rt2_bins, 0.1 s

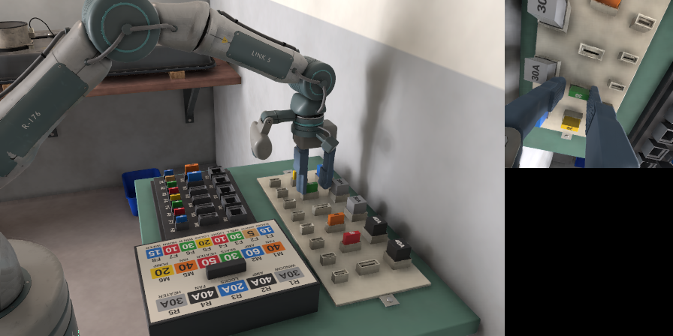R 659 206 839, 0 0 -100, -98 -18 0, 39. Base. Camera 450 -644 1336, 10 88 -46, 99 -11 0

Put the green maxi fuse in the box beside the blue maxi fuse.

0 128 128 128 128 128 128 255 128 128 128
